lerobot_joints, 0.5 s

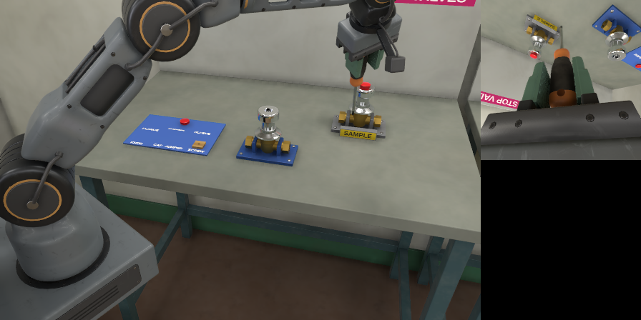R joints 29 38 53 21 76 -99, 617 -238 1120, 37 20 -91, -87 43 -26, 30. Torso joints 476. Base. Camera -95 -588 1430, 59 57 -57, 68 -73 -2
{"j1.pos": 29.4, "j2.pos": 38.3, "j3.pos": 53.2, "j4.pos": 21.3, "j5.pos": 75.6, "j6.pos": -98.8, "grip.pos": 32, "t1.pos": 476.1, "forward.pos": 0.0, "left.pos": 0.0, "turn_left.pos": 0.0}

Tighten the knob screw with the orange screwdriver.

{"j1.pos": 20.7, "j2.pos": 36.8, "j3.pos": 52.1, "j4.pos": 13.5, "j5.pos": 84.4, "j6.pos": -129.2, "grip.pos": 22, "t1.pos": 476.1, "forward.pos": 0.1, "left.pos": 0.0, "turn_left.pos": 0.0}
